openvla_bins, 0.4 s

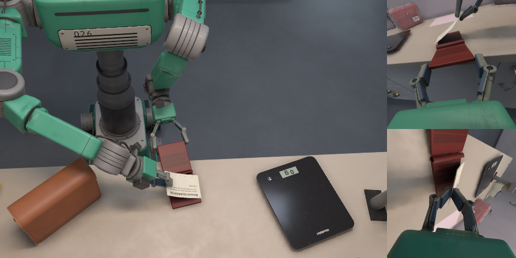R -75 159 1186, 63 39 67, 78 -36 -51, 1. L -74 51 1311, 23 93 -29, -97 18 -19, 89. Base. Camera 2060, 8 -54 -84

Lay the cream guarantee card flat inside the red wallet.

116 142 146 128 128 128 0 128 128 128 128 128 128 189 128 128 128
